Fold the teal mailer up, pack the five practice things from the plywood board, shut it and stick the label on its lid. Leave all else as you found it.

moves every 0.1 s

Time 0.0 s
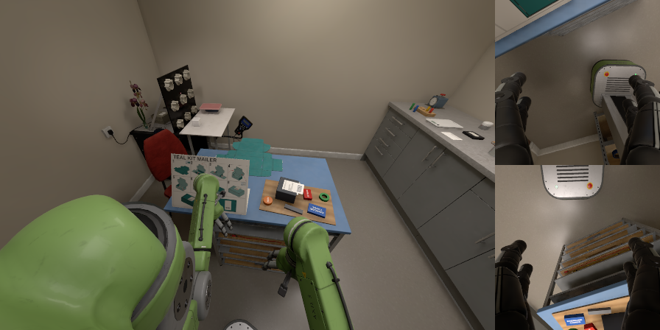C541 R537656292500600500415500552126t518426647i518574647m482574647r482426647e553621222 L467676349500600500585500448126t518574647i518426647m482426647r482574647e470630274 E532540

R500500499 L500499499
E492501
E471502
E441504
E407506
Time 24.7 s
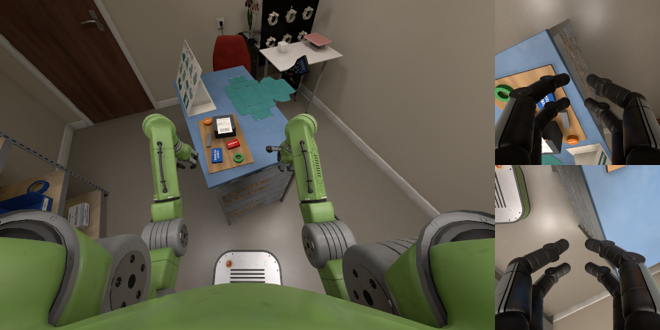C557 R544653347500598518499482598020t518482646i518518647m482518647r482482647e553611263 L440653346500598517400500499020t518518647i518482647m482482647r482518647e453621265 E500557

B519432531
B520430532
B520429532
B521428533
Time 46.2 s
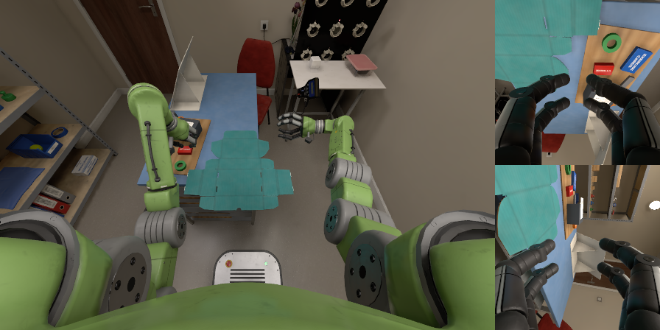C557 R543642390404521519478402500056t518464647i518536646m482535646r482465647e578611307 L445626353499594534400500499020t518518647i518482647m482482647r482518647e453612269 E500557

hold
L500498499
hold
hold
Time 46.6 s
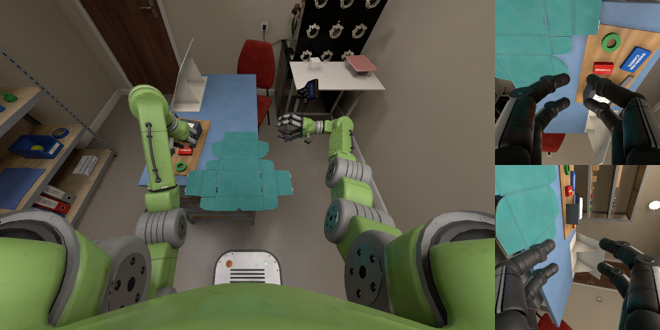C558 R543643390404521519478402500056t518464647i518536646m482535646r482465647e578610307 L445627353500594534400500499020t518518647i518482647m482482647r482518647e453611269 E500557

hold
R490503489496504499500e490523481 L506506497499500500500t500502500i500498500m500498500r500502500
R481507480492508498500e480542461 L512512496497500500500t500507500i500492500m500492500r500508500
R474511471490511497500 L516517494496500500500t500513500i500487500m500487500r500513500
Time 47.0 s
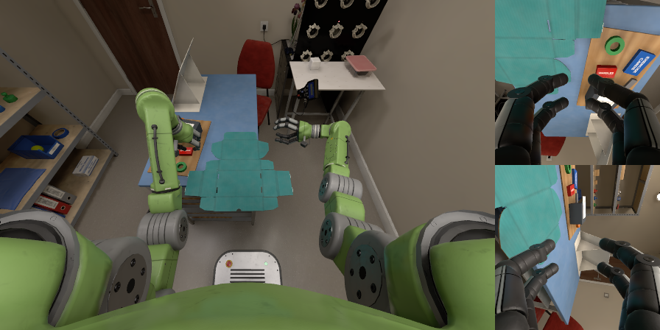C558 R538646385406525524476403508056t518464647i518536646m482536646r482465647e574619299 L448630352499595532400500499028t518523647i518478647m482478647r482522647e454612268 E500557

R471509468489512497500 L518519493495500500500t500516500i500483500m500483500r500517500
R468512466487513497500 L520522494495500500500t500517500i500482500m500482500r500518500
R467513466487514497500 L520522495495500500500t500516500i500483500m500483500r500517500
R468513467487514497500 L521522495495500499500
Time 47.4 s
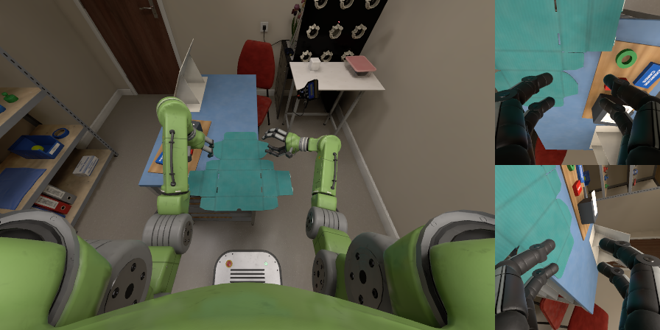C557 R526651372414536536474408530056t518464647i518536646m482536646r482464647e564632277 L456639351499597525400499499069t518543647i518458647m482458647r482542647e456615267 E500557

R468513467487513497500 L521522494494500499500
R468513467487513497500 L521522494495500500500
R468513466487513497500 L521522495495500500500
R469513466487513497500 L521522495495499500500
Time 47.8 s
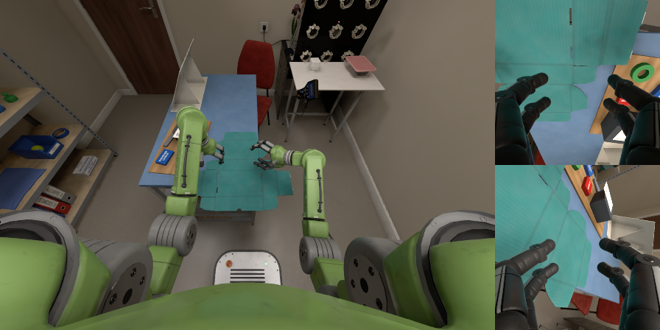C557 R514657359424548544478417552056t518464647i518536646m482536646r482464647e557637257 L465649349499599517400500499076t518546647i518454647m482454647r482546647e459616267 E500557

R472512465488513497500 L521521494495500499500
R478511462489513498500 L521522494495500499500
R488510456489512498500 L520523495495500500500
R498510451490510498500 L518524497495500500500
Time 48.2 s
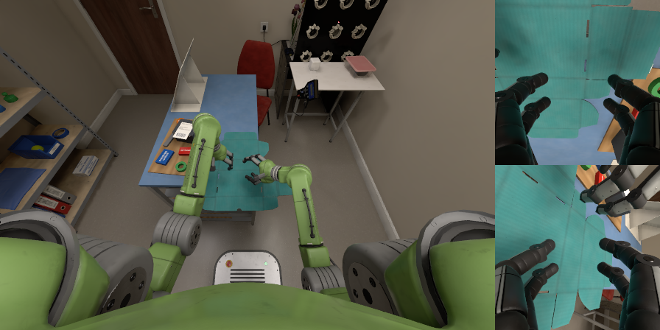C557 R507662343435558548485428568056t518464647i518536646m482536646r482464647e556636239 L474658347499600509400500498076t518546647i518454647m482454647r482546647e461618268 E500557

R505509448491509498500 L515526498496500500500
R509508446491508498500 L513528498496500499500
R510508445491508498500e511491450 L512528499497500499500e502504502
R510508445491508497500 L511528500497500500500
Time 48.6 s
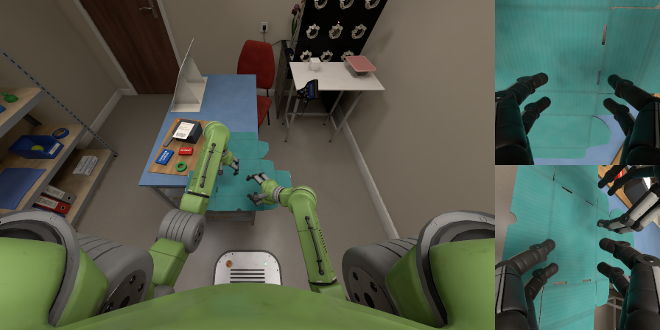C557 R511665321443566548492437577056t518464647i518536646m482536646r482464647e559631218 L479670347500600503400500498076t518546647i518454647m482454647r482546647e462619271 E500557

R509509446491509497500 L510527499497500500500
R508510454493507498500 L508525499
R505517474496504499500 L505524499499499500500
R501522492 L503522500
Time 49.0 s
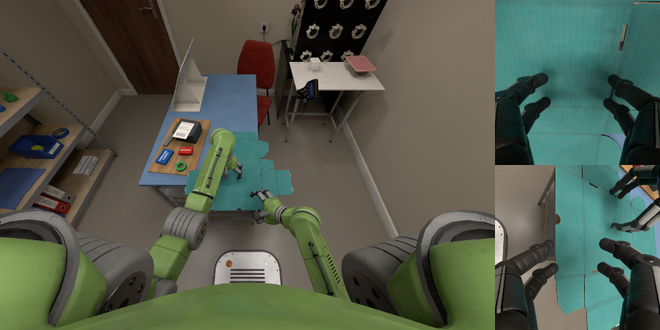C557 R514671307449572548498444583056t518464647i518536646m482536646r482464647e566625203 L482680347500600500400500497076t518546647i518454647m482454647r482546647e464622273 E500557

R499525501 L501521500
R499526502 L500517500
R500529503 L499516498
R500527505
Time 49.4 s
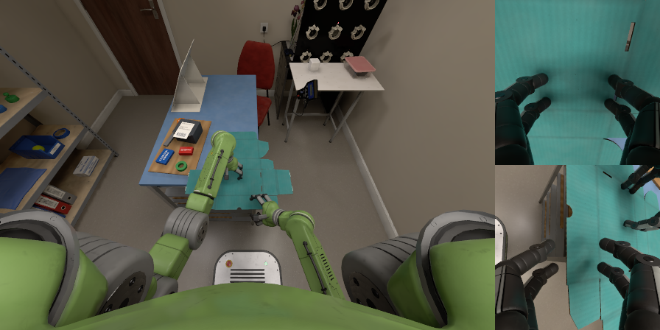C557 R514682309449572548498444583056t518464647i518536646m482536646r482464647e566628206 L482682349500600502400500497076t518547647i518455646m482455646r482547646e464623275 E500557

R500515505
Lt500499500r500498501
L498516498
Li500498502m500498501
